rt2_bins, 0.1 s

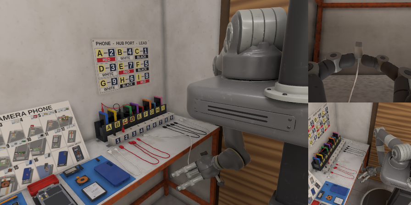R 357 -166 665, 79 0 -61, 4 100 5, 9, tips 0 -20 157, 30 126 156, 0 13 159, -30 124 158. Base. Camera -108 535 1267, 68 -68 -27, -72 -70 -4

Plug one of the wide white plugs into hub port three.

0 129 128 121 128 128 128 255 128 128 128 128 128 128 128 128 128 128 128 128 128 128 128
